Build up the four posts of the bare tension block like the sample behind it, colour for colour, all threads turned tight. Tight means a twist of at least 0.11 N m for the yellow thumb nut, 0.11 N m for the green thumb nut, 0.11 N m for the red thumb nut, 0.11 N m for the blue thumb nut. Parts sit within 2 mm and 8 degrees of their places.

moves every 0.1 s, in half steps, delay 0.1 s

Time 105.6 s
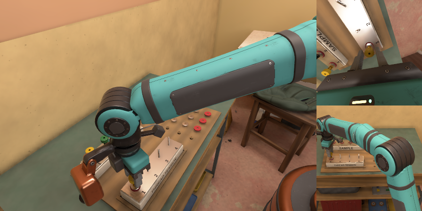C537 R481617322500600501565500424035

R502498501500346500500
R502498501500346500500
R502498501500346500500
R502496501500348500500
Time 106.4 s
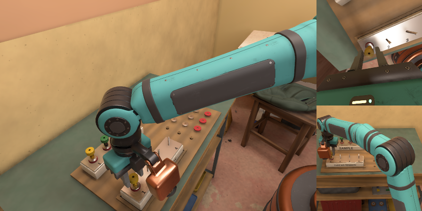C537 R481617322500600500569500572035

R502498501500414500500
hold
hold
R502496501500498500465
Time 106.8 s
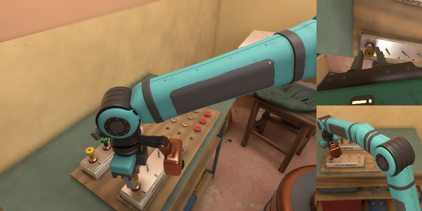C537 R481617322500600500518500598035

hold
hold
hold
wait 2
R504496502500546500500
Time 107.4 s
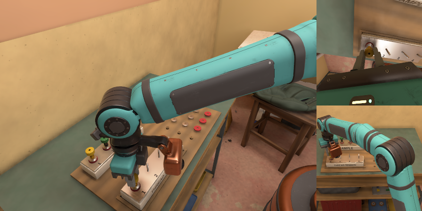C537 R481617322500600500518500598025

R504496502500594500500
R504496502500634500500
R504496502500648500500
R504496502500652500500
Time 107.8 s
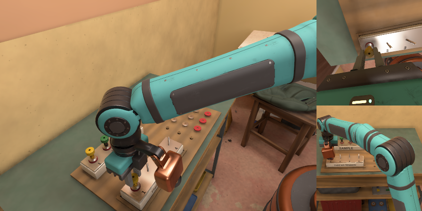C537 R481617322500600500560500580025

R502496501500654500500
R502496501500654500500
R502496501498654499500
R502496501498654499500
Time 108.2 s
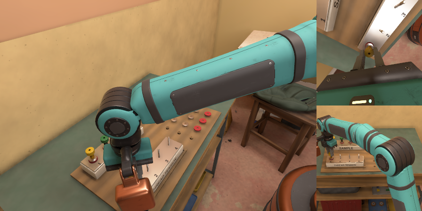C537 R481617322500600500600500509025

R502496501498654499500
R502496501500654500500
R502496501500654500500
R502496501500652500500
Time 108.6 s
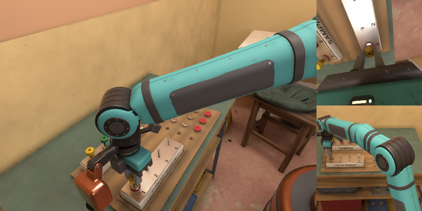C537 R481617322500600500573500432025

R502496501500652500500
R502496501500654500500
R502496501499654502500
R502496501499654502500
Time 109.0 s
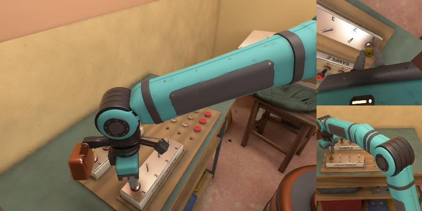C537 R481617322500600500499500400025

R502496501499654502500
R502496501499654502500
R502496501499654502500
R502496501499654502500
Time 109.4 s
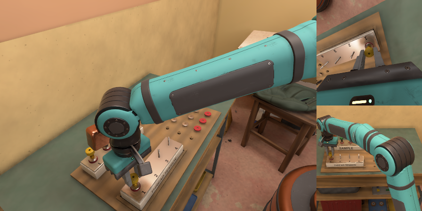C537 R481617322500600500425500434025

R502494501500654500500
R502494501500654500500
R502494501500652500500
R502494501500652500500
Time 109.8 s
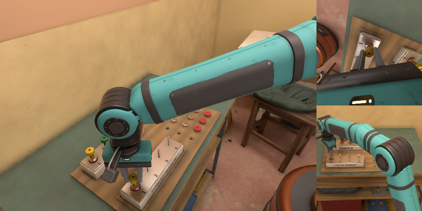C537 R481617322500600500401500511025

R504494502500652500500
R504494502500654500500
R504494502500646500500
R504494502500608500500
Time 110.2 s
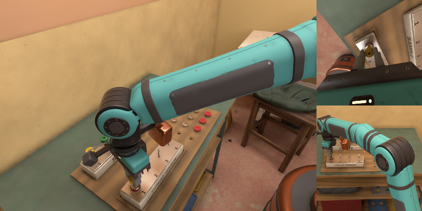C537 R481618322500600500441500581025

R504494502500562500500
hold
hold
hold
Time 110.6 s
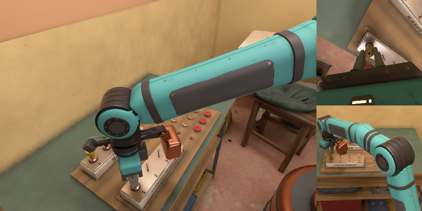C537 R481618322500600500475500597025

hold
R502494501500500500510
hold
hold
hold
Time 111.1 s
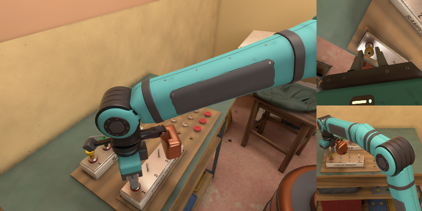C537 R481617322500600500475500597035

R502498501500476500500
R504498502500434500500
R504498502500394500500
R502498501500368500500
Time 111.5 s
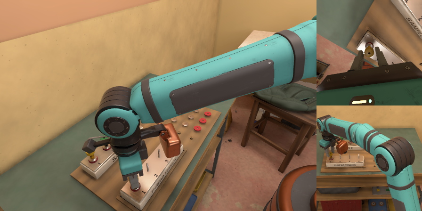C537 R481617322500600500466500594035

R502498501500360500500
R502496501499356502500
R502496501499356502500
R502496501499356502500
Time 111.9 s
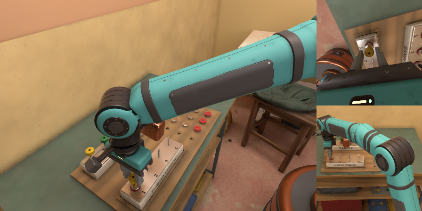C537 R481617322501600500412501547035

R502496501502358501500
R502498501502358501500
R504498502500358500500
R504498502500356500500
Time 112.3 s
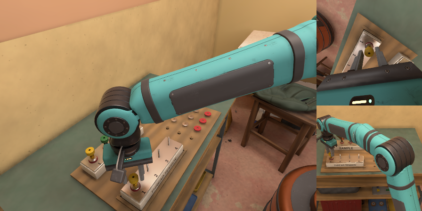C537 R481617322500600500404500472035

R504496502499356502500
R502496501499356502500
R502496501499356502500
R502496501500356500500
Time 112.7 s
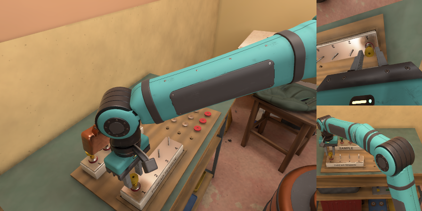C537 R481617322500600500452500412035

R502498501500356500500
R502496501500358500500
R502496501500358500500
R501496503500358500500
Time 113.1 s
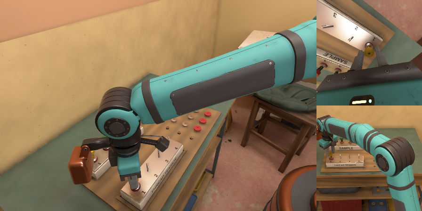C537 R481617322500600500528500404035

R501496503500356500500
R501498503498356499500
R502498501498356499500
R502498501500356500500
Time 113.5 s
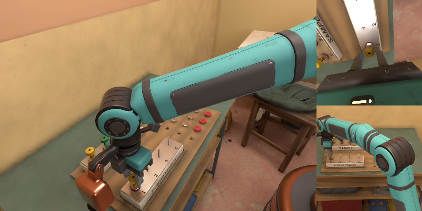C537 R481617322500600500587500451035

R502496501500358500500
R504496502500358500500
R504496502500358500500
R502498501500356500500
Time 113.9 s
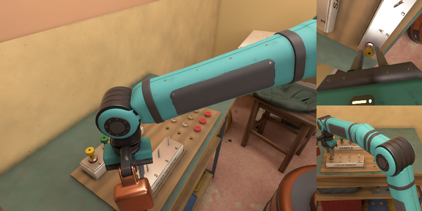C537 R481617322500600500596500527035

R502496501500356500500
R502496501500356500500
R502496501500380500500
R502498501502422501500
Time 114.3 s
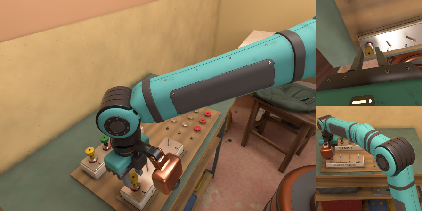C537 R481617322500600500550500587035

R502498501502462501500
hold
R502496501500498500465
hold
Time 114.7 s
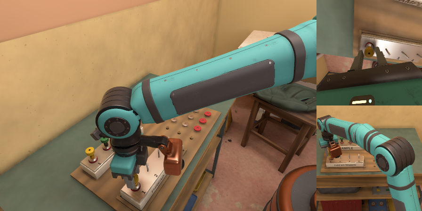C537 R481617322500600500517500599035

hold
hold
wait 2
R502496501500544500500
R502496501500590500500
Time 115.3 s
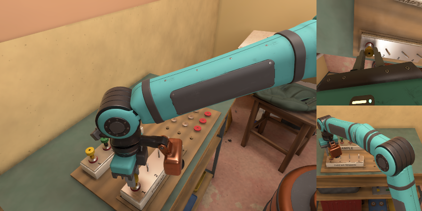C537 R481617322500600500518500598025

R502496501500628500500
R502496501500642500500
R502496501500646500500
R502496501500648500500
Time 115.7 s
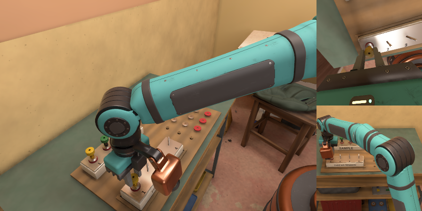C537 R481617322500600500566500575025

R504496502500648500500
R504496502500648500500
R504496502500648500500
R504496502500648500500
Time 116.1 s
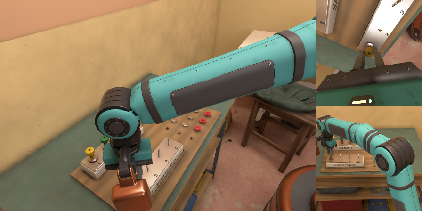C537 R481617322500600500600500504025

R502496501500648500500
R502496501499648502500
R502496501499648502500
R502496501499648502500
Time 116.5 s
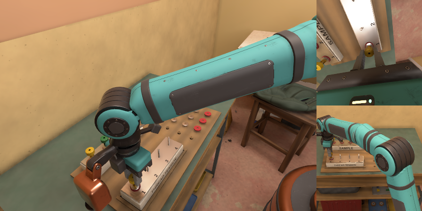C537 R481617322500600500572500431025

R504496502500648500500
R504496502500648500500
R504496502500650500500
R504496502500650500500
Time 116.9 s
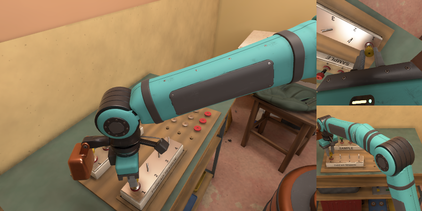C537 R481617322500600500500500400025

R502496501500648500500
R502496501500648500500
R502496501500648500500
R502496501500648500500
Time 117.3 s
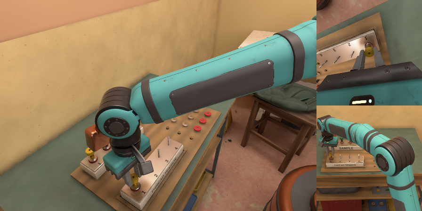C537 R481617322500600500428500431025

R502496501500648500500
R502496501500648500500
R502496501500648500500
R502494501500646500500
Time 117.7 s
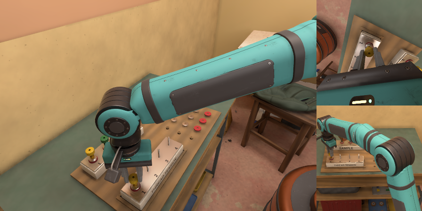C537 R481617322500600500400500504025

R502494501500630500500
R502494501500608500500
R502494501500582500500
R502494501500560500500
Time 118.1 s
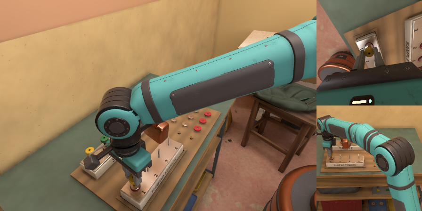C537 R481617322500600500429500570025

R502494501500538500500
hold
hold
hold
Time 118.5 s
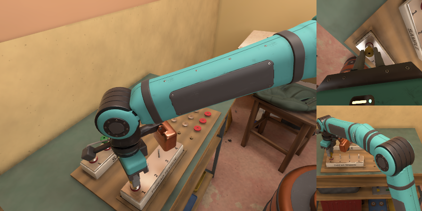C537 R481617322500600500449500586025

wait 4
R504492502
hold
hold
R504492502500522500500
R504492502500538500500
R504492502500538500500
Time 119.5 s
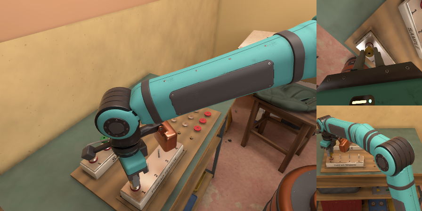C537 R481617322500600500450500587025

hold
hold
R502492501
hold
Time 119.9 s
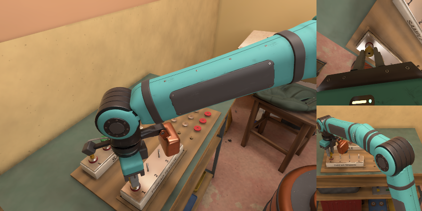C537 R481617322500600500465500594025

hold
R502492501500502500513
hold
hold
hold
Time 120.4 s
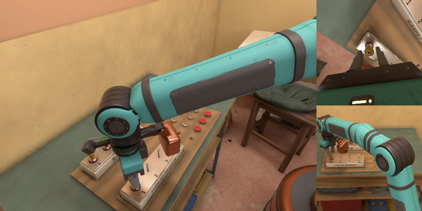C537 R481617322500600500466500594038

hold
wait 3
R502500501
hold
hold
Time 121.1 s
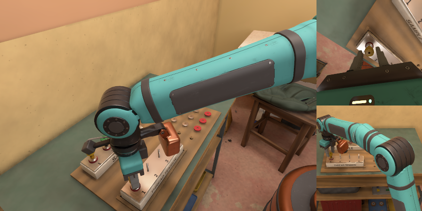C537 R481617322500600500466500594038

hold
hold
R505474504
R510454511
R525446528
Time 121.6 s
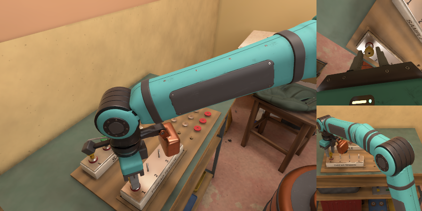C537 R481617322500600500466500594038

R541458546499498502500
R550476556499488502500
R551488559500476500500
R550494556500462500500
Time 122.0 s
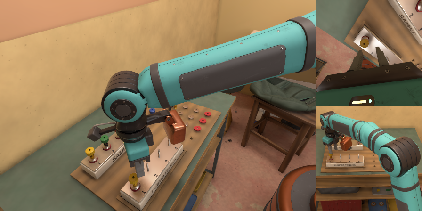C537 R486610327500600500465500594038

R548498556500454500503
R548500556500450500500
R548500556500448500500
R547500553500448500500
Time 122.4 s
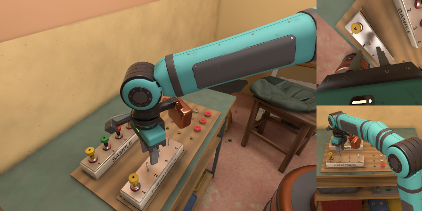C537 R493610336500600500445500584041

R546500555500448500500
R547500553500448500500
R546500555502448501500
R546500555502448501500
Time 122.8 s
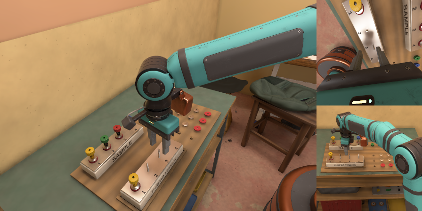C537 R500611344500600499424500565041

R547500553502448501500
R548500556500448500500
R547502553500446500500
R547500553500448500500
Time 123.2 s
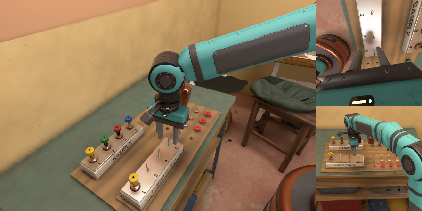C537 R507611353500600500409500541041

R547504553500448500500
R547506553502448501500
R547508553502448501500
R547512553502448501500
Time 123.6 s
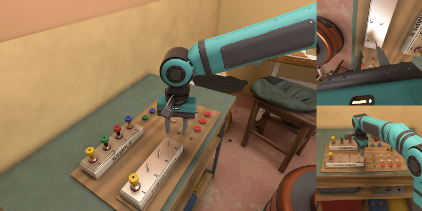C537 R514612361500600499401500513041

R545516552501448498500
R543520551501448498500
R544522549500448500500
R544524549500448500500
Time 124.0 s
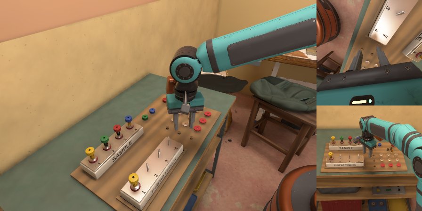C537 R521614370500600500401500484041

R543526547500448500500
R542526549502448501500
R543528547502448501500
R542528549502448501500
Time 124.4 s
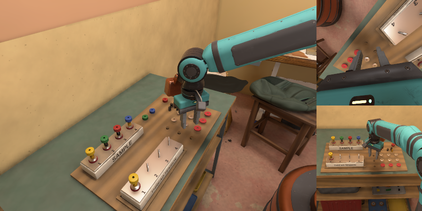C537 R527619377500600500410500457041

R541530546500448500500
R539532545500448500500
R537536540500448500500
R530538532500452500500
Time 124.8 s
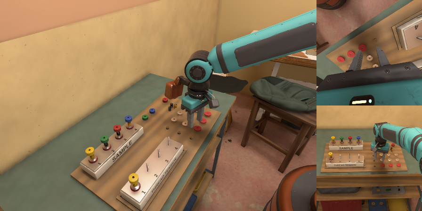C537 R533624385500600500426500433041

R519536521500460500500
R510526511500474500500
R505514504
hold
